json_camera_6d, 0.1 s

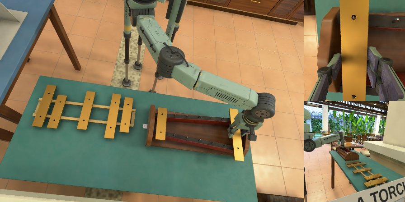R 399 149 786, 6 54 84, -99 -6 10, 44. Base. Camera 1592, 13 -40 -91
{"arm": {"position": [0.399, 0.149, 0.786], "rotation": [-0.109, 0.840, -0.532, -0.993, -0.062, 0.105], "gripper": 0.044}, "base": [0.000, 0.000, 0.000]}

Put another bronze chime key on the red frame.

{"arm": {"position": [0.399, 0.148, 0.787], "rotation": [-0.109, 0.839, -0.533, -0.992, -0.061, 0.107], "gripper": 0.032}, "base": [0.000, 0.000, 0.000]}
